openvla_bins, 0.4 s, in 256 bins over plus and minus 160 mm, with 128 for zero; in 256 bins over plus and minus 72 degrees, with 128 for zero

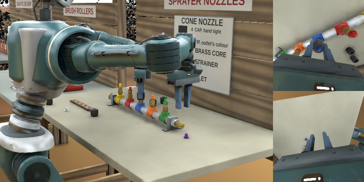R 155 45 1350, 0 98 22, -79 13 -60, 28. L 20 18 1812, 0 98 21, 13 -21 97, 32. Base. Camera 499, 0 -98 -21

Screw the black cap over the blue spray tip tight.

128 128 128 128 128 128 65 128 128 128 128 124 127 102 128 128 128
